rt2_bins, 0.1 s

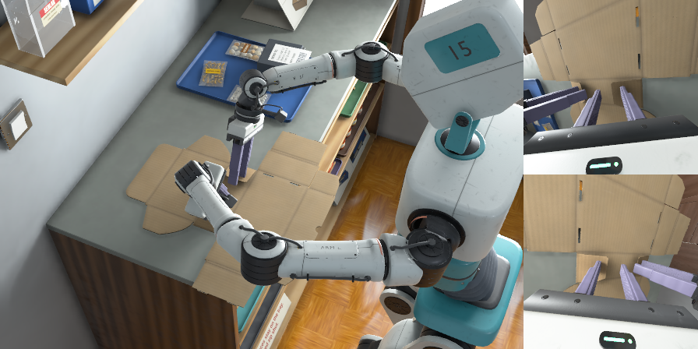R 586 29 892, -2 43 -90, -4 90 44, 46. L 581 129 891, 2 -43 -90, -5 90 -43, 46. Base. Camera -15 1031 2309, 30 -56 -77, -89 -46 -1

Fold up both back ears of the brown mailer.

0 128 129 127 128 128 128 163 128 128 126 128 128 128 164 128 128 128
